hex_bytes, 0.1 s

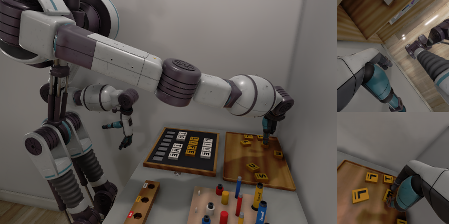R 451 507 983, -2 100 2, 49 0 87, 12, tips 22 35 153, 23 81 155, 9 54 93. L -291 606 1173, -73 63 27, -62 -78 12, 119, tips 21 14 152, 30 -130 154, 6 -130 154. Base. Camera 1374, 0 36 93, 100 -1 0

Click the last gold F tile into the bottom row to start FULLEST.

802800822800800800E53800800800800800800800800800800800800800800800000800800800800800800800800800800800800
